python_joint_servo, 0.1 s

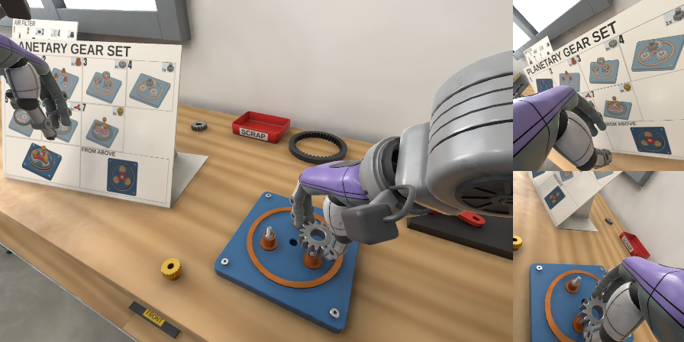R joints 128 29 -78 127 71 -76 52, 422 54 77, 0 0 -100, 67 74 0, 41, tips 14 18 124, 24 74 125, 6 74 125, -10 43 56. L joints 146 99 -72 124 73 -108 58, 370 474 173, -1 0 -100, -71 -71 0, 28, tips 15 -25 125, 24 -68 126, 6 -68 125, -10 -40 66. Torso joints 277. Base. Head 26 36. Camera 203 38 333, 72 35 -59, 44 -90 0
right.servo_j([2.227, 0.504, -1.358, 2.210, 1.233, -1.320, 0.905])
right.gripper.move(0.041)
right.move_thumb(0.014, 0.018, 0.124)
right.move_index(0.024, 0.074, 0.125)
right.move_middle(0.006, 0.074, 0.125)
right.move_ring(-0.010, 0.043, 0.056)
left.servo_j([2.542, 1.731, -1.259, 2.160, 1.269, -1.879, 1.018])
left.gripper.move(0.028)
left.move_thumb(0.015, -0.025, 0.125)
left.move_index(0.024, -0.068, 0.126)
left.move_middle(0.006, -0.068, 0.125)
left.move_ring(-0.010, -0.040, 0.066)
torso.move(0.277)
base.move(0.000, 0.000, 0.000)
head.move(0.452, 0.637)

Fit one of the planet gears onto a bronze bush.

right.servo_j([2.220, 0.508, -1.358, 2.212, 1.230, -1.313, 0.899])
right.gripper.move(0.027)
right.move_thumb(0.014, 0.030, 0.122)
right.move_index(0.023, 0.068, 0.125)
right.move_middle(0.006, 0.068, 0.124)
left.move_middle(0.006, -0.067, 0.125)
